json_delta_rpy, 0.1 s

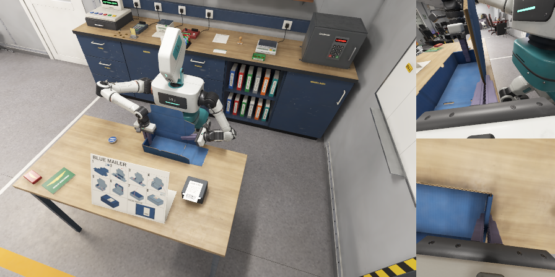R 380 -87 828, 0 0 -100, 1 -100 0, 9. L 289 126 855, 0 -93 -38, -100 -1 1, 3. Base. Camera 1188 551 1952, -64 -18 -75, -30 95 3

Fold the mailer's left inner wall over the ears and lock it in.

{"right": {"grip": 0.04}, "left": {"position": {"x": 0.2, "y": 3.8, "z": 0.7}, "rotation": {"roll": 0.0, "pitch": 0.0, "yaw": -0.2}, "grip": 0.23}}
